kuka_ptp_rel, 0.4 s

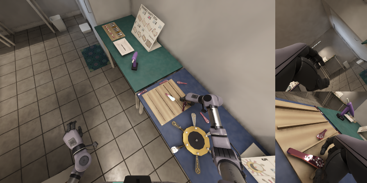R joints 7 36 86 67 -74 -60, 462 -415 12, 0 0 -100, 60 80 0, 23, tips 16 20 108, 23 73 110, 5 44 74, -11 40 66, -27 37 60. L joints -55 24 117 -96 -52 125, 261 400 144, 63 44 -64, -53 -37 -77, 34, tips 15 -22 125, 23 -72 125, 5 -72 125, -11 -40 66, -27 -38 59. Torso joints 634. Base. Head 0 66. Camera 220 0 786, 41 0 -91, 0 -100 0

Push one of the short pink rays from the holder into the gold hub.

R: PTP_REL {A1 0.29, A2 -0.29, A3 -0.73, A4 -0.15, A5 0.06, A6 -0.53}
R: GRIP(23.2)
